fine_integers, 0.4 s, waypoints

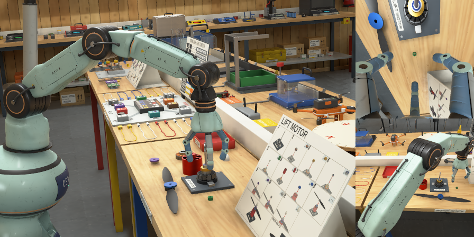R 585 -266 122, 0 -1 -100, 91 -41 0, 91, tips 0 -59 146, 44 26 147, -44 26 146. Base. Camera 602 -1868 662, -6 97 -25, 100 5 -6
58497,-26571,12249,26359,16997,-67,9135,0,-5875,14647,4402,2551,14656,-4442,2586,14644,0,0,0

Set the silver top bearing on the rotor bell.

58197,-23469,16146,26706,16689,-74,5921,0,-4445,14550,2671,1578,13317,-2710,1593,13327,0,2,0
